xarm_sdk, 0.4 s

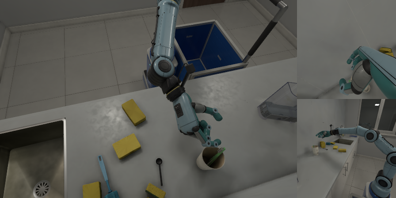R 360 803 268, -81 46 -36, 50 87 -1, 38, tips 18 17 138, 18 95 139, 7 51 88, -12 48 79, -25 47 71. Camera 628 914 756, -15 -49 -86, -97 26 2
arm.set_servo_cartesian([360.2, 802.6, 267.8, -179.0, -68.9, 149.2])
arm.set_gripper_position(283)
arm.move_thumb(18.4, 17.2, 138.0)
arm.move_index(18.1, 94.6, 139.4)
arm.move_middle(7.2, 51.4, 88.2)
arm.move_ring(-12.0, 48.3, 78.6)
arm.move_little(-25.4, 46.8, 71.3)

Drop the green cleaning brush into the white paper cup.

finish()
